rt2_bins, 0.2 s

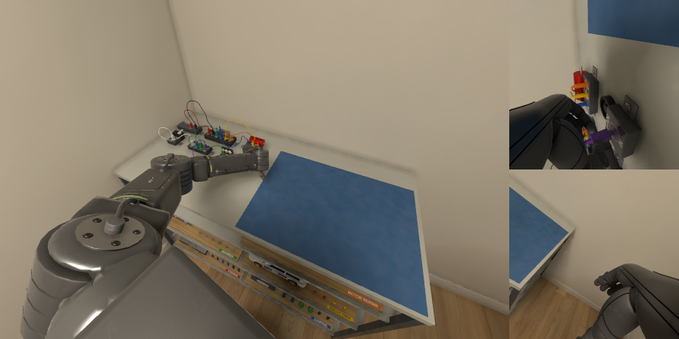R 344 -420 310, 0 0 -100, 100 1 0, 81, tips 13 -10 103, 18 89 104, 3 90 105, -11 90 102, -24 88 86. L 590 464 43, -14 74 -66, -98 -18 2, 3, tips 15 -27 91, 16 -48 92, 6 -38 53, -9 -36 47, -18 -35 43. Base. Head 37 46. Camera 117 47 624, 56 42 -72, 60 -80 0

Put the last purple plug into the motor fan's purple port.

0 128 128 128 128 128 128 0 128 128 128 128 128 128 128 128 128 128 128 128 128 128 128 128 128 127 128 128 128 255 128 128 128 128 128 128 128 128 128 128 128 128 128 128 128 128 128 128 128 128
